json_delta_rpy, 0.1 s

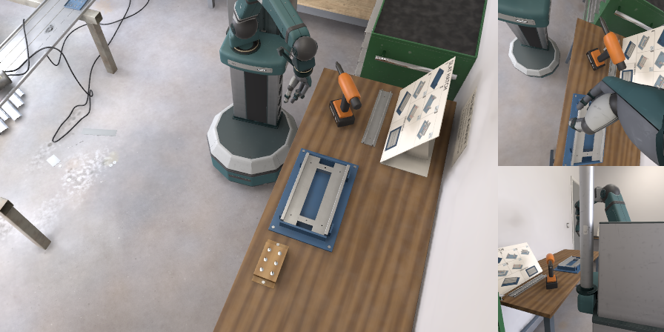R 461 304 331, 48 -36 -80, -63 49 -60, 12, tips 15 28 124, 15 65 125, 7 43 74. Base. Camera 1479 507 1542, -50 -18 -85, -30 95 -3

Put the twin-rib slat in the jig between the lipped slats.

{"base": {"forward": -27.7, "left": 0.0, "turn_left": 0.0}}
